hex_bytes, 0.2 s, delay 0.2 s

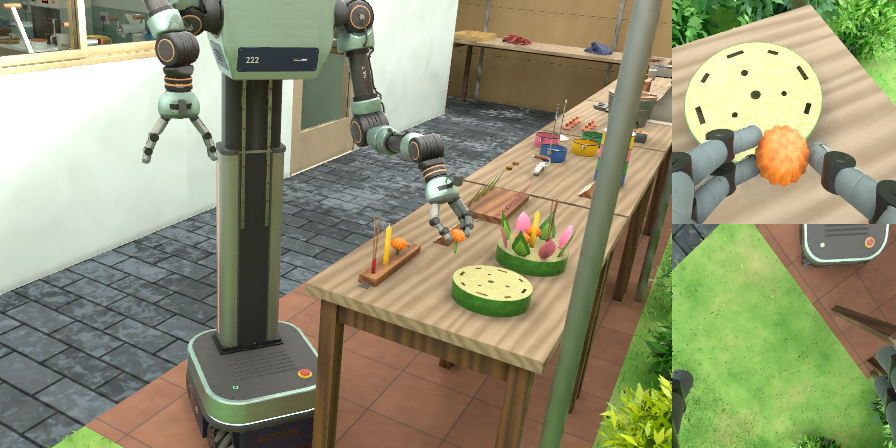R -325 440 1471, 0 100 0, 91 0 40, 126, tips 0 -75 146, 12 74 147, -12 74 147. L 338 624 1545, 34 77 -55, -86 2 -51, 30, tips 0 24 146, 12 -23 146, -12 -23 146. Base. Camera 763, 2 37 93, 100 -6 0

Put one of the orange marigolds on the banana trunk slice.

8008008008008008000008008008008008008008008008008F07F79657D77EB7FEE0F800800800800800800800800800800800800
